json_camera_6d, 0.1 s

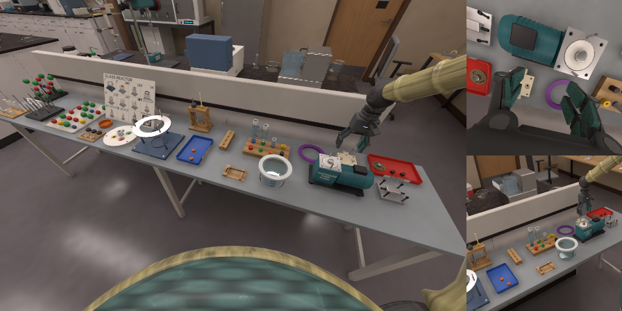R 521 -48 756, 0 70 71, -94 -24 23, 77. Base. Head 0 46. Camera 693, 0 -70 -72
{"arm": {"position": [0.521, -0.048, 0.756], "rotation": [-0.327, 0.674, -0.663, -0.945, -0.237, 0.226], "gripper": 0.077}, "base": [0.000, 0.000, 0.000], "head": [0.001, 0.801]}

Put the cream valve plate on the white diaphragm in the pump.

{"arm": {"position": [0.565, -0.059, 0.782], "rotation": [-0.327, 0.675, -0.661, -0.945, -0.231, 0.231], "gripper": 0.112}, "base": [0.000, 0.000, 0.000], "head": [0.002, 0.800]}
